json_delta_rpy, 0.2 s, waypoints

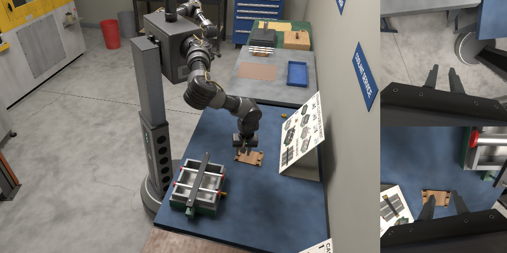R 102 -607 996, 10 17 -98, -86 51 1, 41. L 402 216 983, 0 1 -100, -89 -45 0, 26. Base. Camera -573 -1388 1954, 36 70 -62, 88 -47 -3

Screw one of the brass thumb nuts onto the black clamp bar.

{"right": {"position": {"x": 45.1, "y": 22.4, "z": -7.1}, "rotation": {"roll": -0.9, "pitch": 0.6, "yaw": 1.0}}, "left": {"position": {"x": 0.7, "y": 0.7, "z": -0.5}, "rotation": {"roll": 0.0, "pitch": 0.1, "yaw": 0.0}}, "base": {"forward": 0.2, "left": 0.0, "turn_left": 0.0}}
